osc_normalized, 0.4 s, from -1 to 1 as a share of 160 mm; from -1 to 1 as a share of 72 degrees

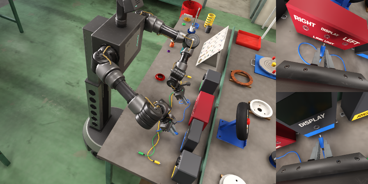R 567 -192 78, 65 2 -76, -9 -99 -10, 13. L 568 97 77, 68 -1 -73, 11 -99 12, 13. Base. Camera 518 -983 1255, -19 63 -75, 91 40 11

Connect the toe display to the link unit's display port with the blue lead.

[0.094, 0.021, -0.041, -0.060, -0.009, 0.053, 1.00, 0.087, -0.025, -0.041, 0.070, -0.010, -0.056, 1.00, 0.000, 0.000, 0.000]
